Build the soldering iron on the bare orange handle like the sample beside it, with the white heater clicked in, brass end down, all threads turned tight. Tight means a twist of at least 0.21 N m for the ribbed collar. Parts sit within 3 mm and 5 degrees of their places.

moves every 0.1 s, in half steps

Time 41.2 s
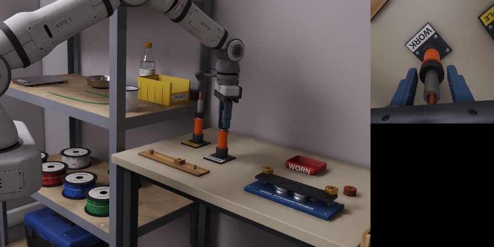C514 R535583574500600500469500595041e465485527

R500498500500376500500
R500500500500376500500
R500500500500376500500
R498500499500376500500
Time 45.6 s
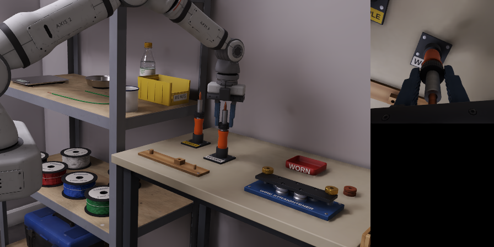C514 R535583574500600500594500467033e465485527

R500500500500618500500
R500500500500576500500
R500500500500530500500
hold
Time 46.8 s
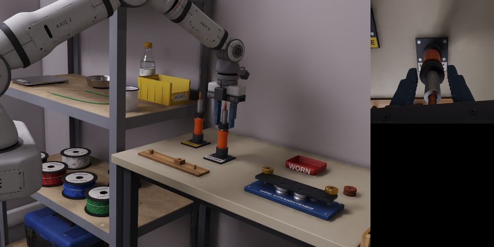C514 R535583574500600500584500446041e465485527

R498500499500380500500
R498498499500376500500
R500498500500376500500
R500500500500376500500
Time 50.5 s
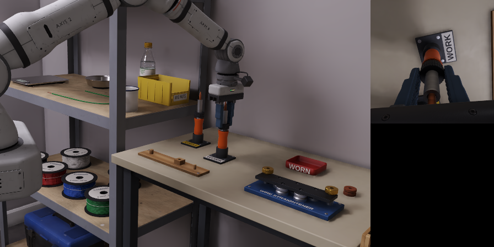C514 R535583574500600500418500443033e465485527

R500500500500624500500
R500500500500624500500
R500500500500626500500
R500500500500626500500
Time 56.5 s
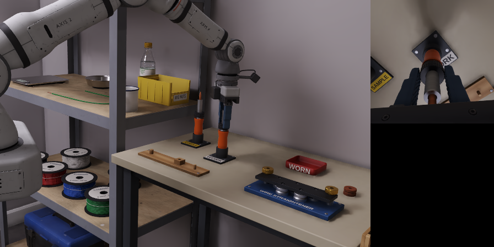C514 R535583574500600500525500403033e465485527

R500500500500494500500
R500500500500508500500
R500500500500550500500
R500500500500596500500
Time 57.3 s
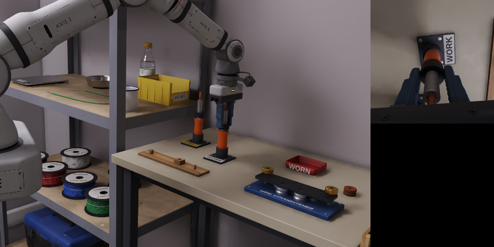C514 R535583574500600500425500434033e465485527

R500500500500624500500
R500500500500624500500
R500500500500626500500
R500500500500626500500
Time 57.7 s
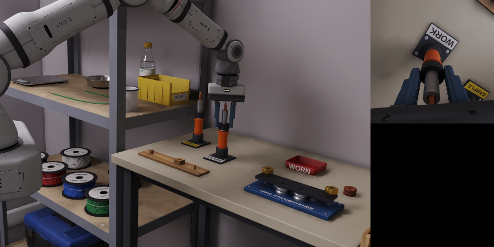C514 R535583574500600500401500517033e465485527

R500500500502624501500
R500500500502624501500
R500500500500624500500
R500500500500626500500
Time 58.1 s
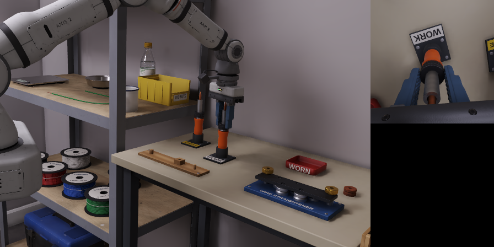C514 R535583574500600500450500587033e465485527

R500500500500626500500
R500500500500624500500
R500500500500624500500
R500500500500624500500
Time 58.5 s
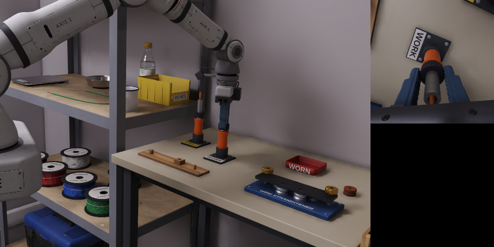C514 R535583574500600500536500593033e465485527

R500500500500624500500
R500500500500624500500
R500500500500626500500
R500500500500626500500
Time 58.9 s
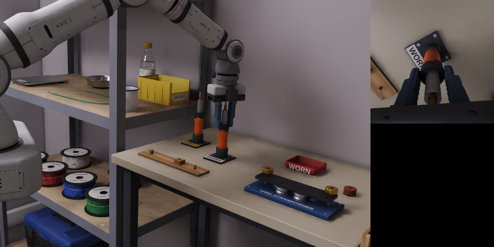C514 R535583574500600500595500531033e465485527

R500500500500624500500
R500500500500624500500
R500500500500626500500
R500500500500618500500
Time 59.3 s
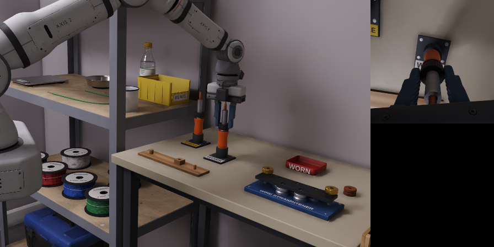C514 R535583574500600500585500447033e465486527

R500500500500576500500
hold
hold
hold
R500500500500500500510
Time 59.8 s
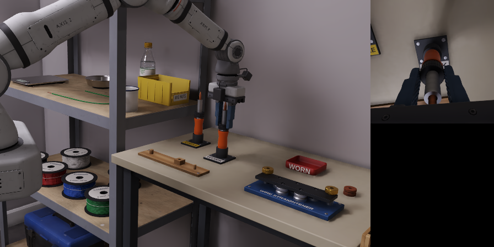C514 R535583574500600500571500429033e465486527

R500500500500500500508
hold
hold
R500500500500476500500
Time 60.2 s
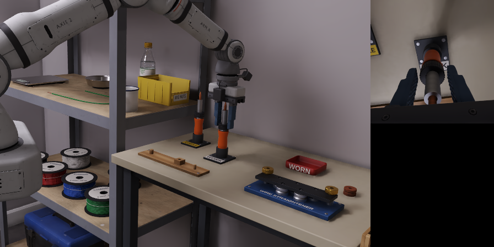C514 R535584574500600500571500430041e465486527

R500500500500432500500
R500500500500400500500
R498498499500388500500
R498498499500386500500
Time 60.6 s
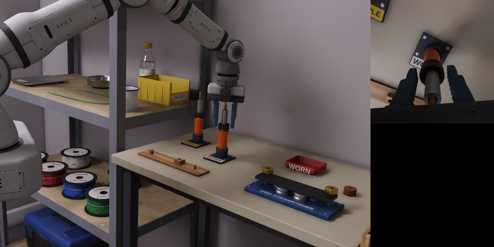C514 R535584574500600500600500492041e465486527

R500498500500386500500
R500500500502386501500
R500500500502384501500
R498500499500384500500
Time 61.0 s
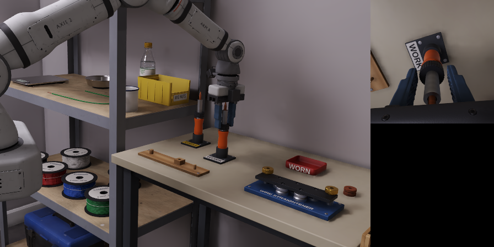C514 R535584574500600500574500567041e465486527

R500500500500386500500
R500500500500386500500
R500500500500386500500
R498498499500386500500
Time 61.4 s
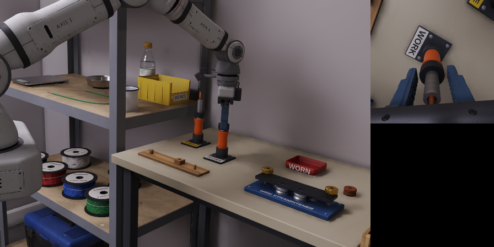C514 R535584574500600500502500600041e465486527

R500498500500386500500
R500500500500386500500
R500500500500386500500
R498500499500386500500
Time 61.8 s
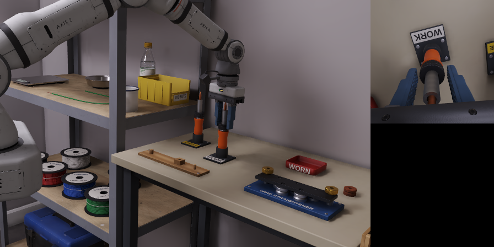C514 R535584574500600500429500570041e465486527

R500498500500386500500
R500498500500410500460
R500500500500452500500
hold
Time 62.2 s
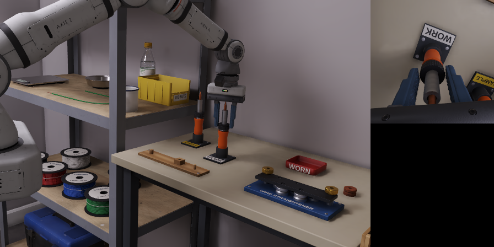C514 R535584574500600500403500526033e465486527

hold
hold
hold
R500500500500526500500
R500500500500572500500
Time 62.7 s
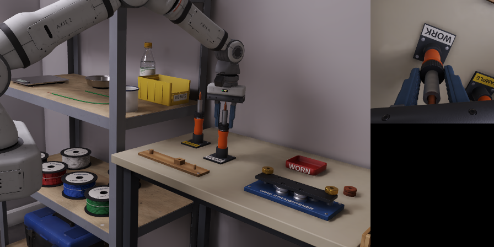C514 R535584574500600500405500532033e465486527

R500500500500606500500
R500500500500618500500
R500500500500620500500
R500500500500620500500
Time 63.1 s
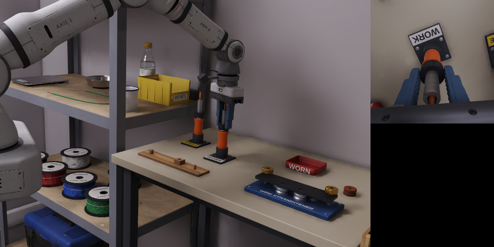C514 R535584574500600500456500590033e465486527

R500500500500620500500
R500500500500620500500
R500500500500620500500
R499500502500620500500
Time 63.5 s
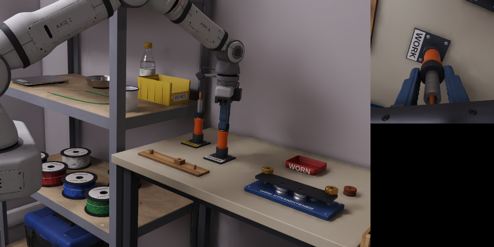C514 R535584574500600500539500592033e465486527

R499500502500620500500
R499500502500620500500
R499500502500620500500
R500500500500620500500
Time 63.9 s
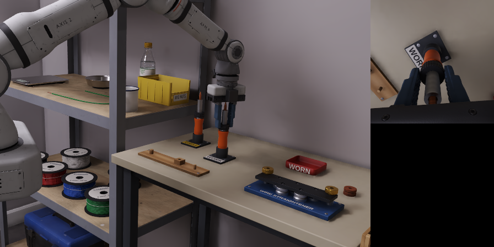C514 R535584574500600500595500532032e465485527

R500500500500596500500
R500500500500552500500
hold
R500500500500504500500
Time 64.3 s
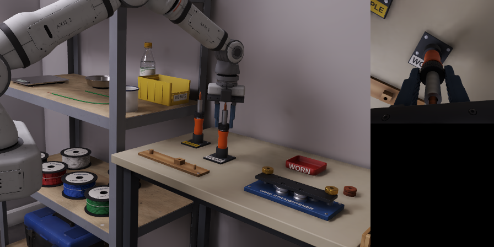C514 R535584574500600500599500489033e465486527

hold
hold
R500500500500534500500
R500500500500562500500
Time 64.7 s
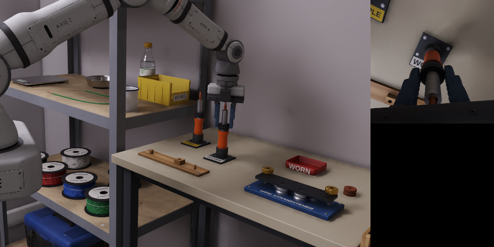C514 R535584574500600500597500475033e465486527

R500500500500550500500
R498500499500520500500
hold
hold
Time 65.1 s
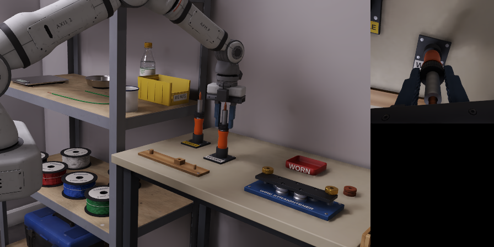C514 R535584574500600500592500461032e465486527

R498500499500502500514
hold
hold
R500498500500502500500
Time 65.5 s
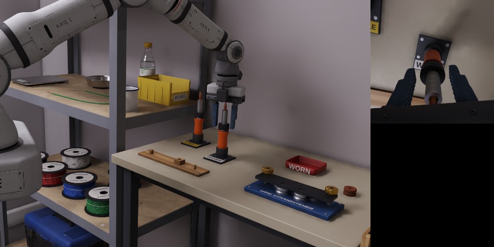C514 R535584574500600500592500461046e465485527

R500494500500502500507
R501470498501500498500
R501440496504500495511
R499410487509500487500
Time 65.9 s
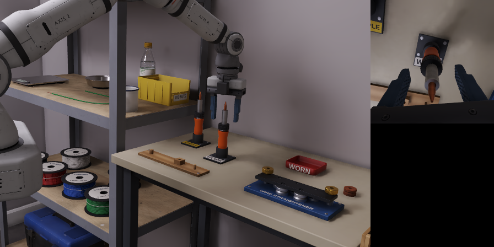C514 R535576573502600502592498460064e463482526

R496398475515500479505
R493406448518500471500
R491426424520500470500
R490446409518500471500
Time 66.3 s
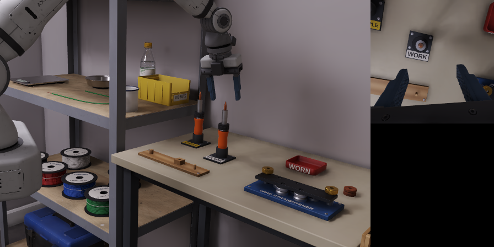C514 R534558561522596515590486459066e451462514

R491460407516500475500
R491472424513500482500
R493482448508500489500
R498492476
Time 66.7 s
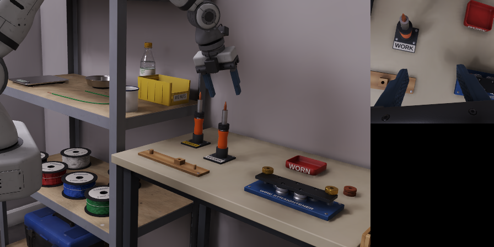C514 R532553548534591523588478458066e442451502

R500498493
hold
hold
hold
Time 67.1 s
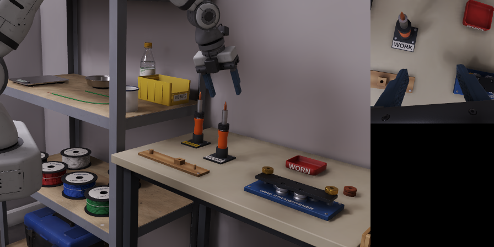C514 R532553547533592522588478458066e441450501

hold
hold
hold
hold
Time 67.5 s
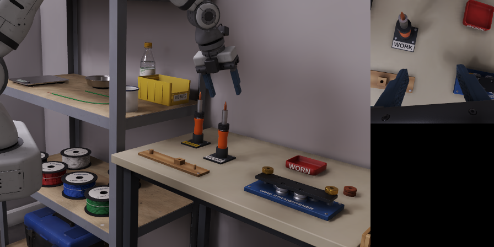C514 R532553547533592522588478458066e441450501

done
